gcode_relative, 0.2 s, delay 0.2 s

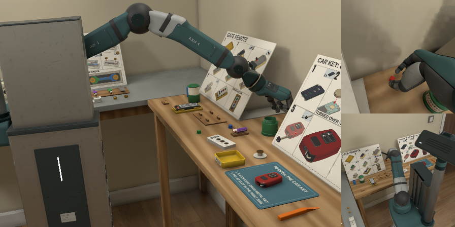R -55 -764 45, 33 -35 -88, -68 -73 3, 14, tips 15 26 124, 15 67 126, 7 44 74. Base. Camera -1323 -208 514, 94 -12 -32, -15 -99 -7

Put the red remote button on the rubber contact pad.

G91 G1 X-1.4 Y-6.3 Z-12.2 A0.4 B0.2 C0.6 S14.2
